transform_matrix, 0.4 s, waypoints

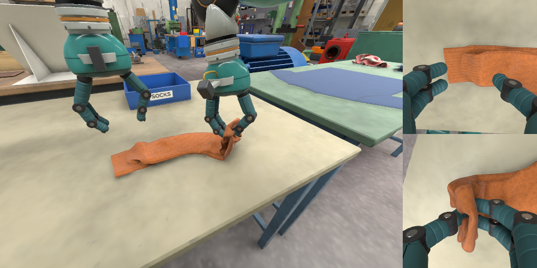R 462 -68 64, -12 -20 -97, 47 85 -23, 4, tips 0 -10 143, 12 10 144, -12 10 144. L 458 165 101, 0 0 -100, 44 -90 0, 54, tips 0 36 145, 12 -35 147, -12 -35 147. Base. Head 0 36. Camera 196 0 251, 81 0 -59, 0 -100 0
right matrix: -0.873 0.474 -0.117 0.462 0.488 0.849 -0.201 -0.068 0.004 -0.233 -0.973 0.064; gripper: 0.004; thumb: 0.000 -0.010 0.143; index: 0.012 0.010 0.144; middle: -0.012 0.010 0.144
left matrix: 0.897 0.442 -0.002 0.458 0.442 -0.897 0.003 0.165 0.000 -0.004 -1.000 0.101; gripper: 0.054; thumb: 0.000 0.036 0.145; index: 0.012 -0.035 0.147; middle: -0.012 -0.035 0.147
base: 0.000 0.000 0.000
head: -0.001 0.629

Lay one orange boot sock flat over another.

right matrix: -0.910 0.399 -0.115 0.471 0.415 0.876 -0.245 -0.052 0.003 -0.270 -0.963 0.060; gripper: 0.001; thumb: 0.000 0.014 0.129; index: 0.012 -0.007 0.136; middle: -0.012 -0.007 0.136
left matrix: 0.897 0.442 -0.002 0.458 0.442 -0.897 0.003 0.165 -0.001 -0.004 -1.000 0.100; thumb: 0.000 0.037 0.145
